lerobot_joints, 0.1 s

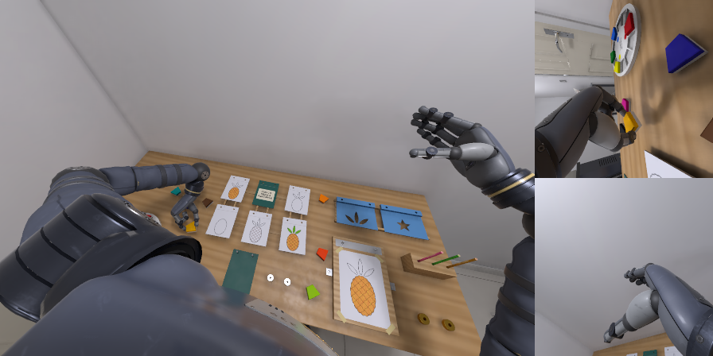R joints 27 25 -7 120 -103 51 -121, 512 -70 505, -4 100 -4, 99 5 15, 96, tips 15 -12 123, 21 106 124, 4 106 125, -13 107 122, -28 104 102. L joints 7 69 -42 89 80 -107 143, 204 451 52, -38 -49 -78, 79 -61 0, 18, tips 16 -22 125, 15 -67 125, 6 -44 63, -10 -41 57, -21 -41 51. Torso joints 776. Base. Camera 115 39 720, 53 32 -79, 51 -86 0
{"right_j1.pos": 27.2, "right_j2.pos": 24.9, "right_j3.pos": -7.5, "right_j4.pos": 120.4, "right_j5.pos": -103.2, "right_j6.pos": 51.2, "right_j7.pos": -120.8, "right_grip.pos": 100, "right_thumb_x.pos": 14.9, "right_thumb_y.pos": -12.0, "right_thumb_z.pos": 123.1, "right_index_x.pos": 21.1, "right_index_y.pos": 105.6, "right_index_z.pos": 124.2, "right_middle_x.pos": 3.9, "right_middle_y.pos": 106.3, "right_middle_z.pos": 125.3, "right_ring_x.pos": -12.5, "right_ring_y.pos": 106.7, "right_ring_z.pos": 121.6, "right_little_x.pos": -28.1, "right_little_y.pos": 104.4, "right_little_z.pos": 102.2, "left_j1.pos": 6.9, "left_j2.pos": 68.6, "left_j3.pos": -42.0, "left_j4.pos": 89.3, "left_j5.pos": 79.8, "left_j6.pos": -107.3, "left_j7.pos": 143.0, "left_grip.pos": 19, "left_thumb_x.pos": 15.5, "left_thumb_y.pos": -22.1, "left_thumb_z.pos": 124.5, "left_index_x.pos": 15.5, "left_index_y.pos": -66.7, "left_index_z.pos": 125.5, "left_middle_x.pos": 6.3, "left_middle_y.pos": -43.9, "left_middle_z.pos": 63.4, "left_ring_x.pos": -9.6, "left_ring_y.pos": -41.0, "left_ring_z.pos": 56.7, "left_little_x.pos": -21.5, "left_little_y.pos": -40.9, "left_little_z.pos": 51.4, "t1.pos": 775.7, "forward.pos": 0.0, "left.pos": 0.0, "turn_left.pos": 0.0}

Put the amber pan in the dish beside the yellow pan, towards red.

{"right_j1.pos": 27.2, "right_j2.pos": 24.9, "right_j3.pos": -7.5, "right_j4.pos": 120.4, "right_j5.pos": -103.1, "right_j6.pos": 51.2, "right_j7.pos": -120.8, "right_grip.pos": 100, "right_thumb_x.pos": 14.9, "right_thumb_y.pos": -12.0, "right_thumb_z.pos": 123.1, "right_index_x.pos": 21.1, "right_index_y.pos": 105.6, "right_index_z.pos": 124.3, "right_middle_x.pos": 3.9, "right_middle_y.pos": 106.3, "right_middle_z.pos": 125.3, "right_ring_x.pos": -12.6, "right_ring_y.pos": 106.7, "right_ring_z.pos": 121.6, "right_little_x.pos": -28.1, "right_little_y.pos": 104.3, "right_little_z.pos": 102.2, "left_j1.pos": 6.7, "left_j2.pos": 69.2, "left_j3.pos": -42.2, "left_j4.pos": 90.0, "left_j5.pos": 79.5, "left_j6.pos": -107.2, "left_j7.pos": 142.5, "left_grip.pos": 4, "left_thumb_x.pos": 16.4, "left_thumb_y.pos": -37.5, "left_thumb_z.pos": 121.5, "left_index_x.pos": 17.4, "left_index_y.pos": -51.5, "left_index_z.pos": 121.4, "left_middle_x.pos": 6.3, "left_middle_y.pos": -44.9, "left_middle_z.pos": 62.4, "left_ring_x.pos": -10.6, "left_ring_y.pos": -43.0, "left_ring_z.pos": 55.7, "left_little_x.pos": -21.5, "left_little_y.pos": -41.9, "left_little_z.pos": 50.5, "t1.pos": 775.7, "forward.pos": 0.0, "left.pos": 0.0, "turn_left.pos": 0.0}
